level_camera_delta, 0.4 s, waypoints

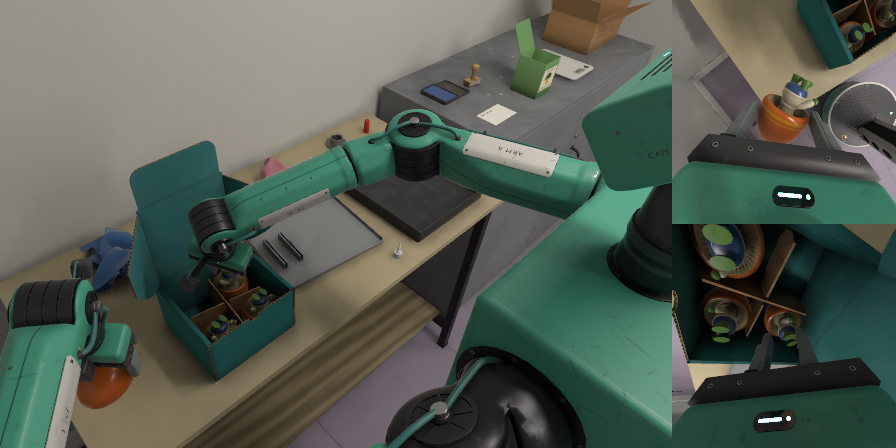R -192 770 687, -6 94 35, -96 -16 24, 33. L -316 677 407, -6 97 24, 100 6 1, 76. Base. Camera 906, 3 68 74, 100 -4 0

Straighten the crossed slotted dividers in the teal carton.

R491499480468525513497 L500500500500500500492 B500500500
